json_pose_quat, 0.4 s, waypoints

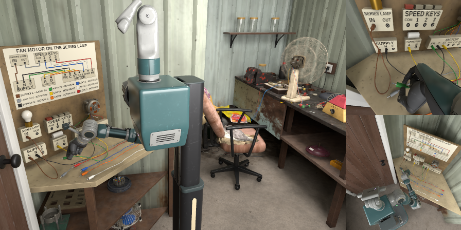R 384 -398 879, 49 20 -85, 15 -98 -15, 1, tips 18 34 106, 19 56 108, 7 45 63, -10 42 57, -22 41 51. Base. Camera 248 788 1520, -31 -88 -35, -94 34 0
{"arm": {"position": [0.384, -0.398, 0.879], "rotation": [0.092, -0.960, -0.053, -0.260], "gripper": 0.001, "thumb": [0.018, 0.034, 0.106], "index": [0.019, 0.056, 0.108], "middle": [0.007, 0.045, 0.063], "ring": [-0.010, 0.042, 0.057], "little": [-0.022, 0.041, 0.051]}, "base": [0.000, 0.000, 0.000]}

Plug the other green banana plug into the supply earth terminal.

{"arm": {"position": [0.403, -0.426, 0.880], "rotation": [0.120, -0.935, 0.164, -0.290], "gripper": 0.000, "thumb": [0.019, 0.038, 0.104], "index": [0.020, 0.052, 0.106], "ring": [-0.010, 0.043, 0.056], "little": [-0.021, 0.041, 0.051]}}
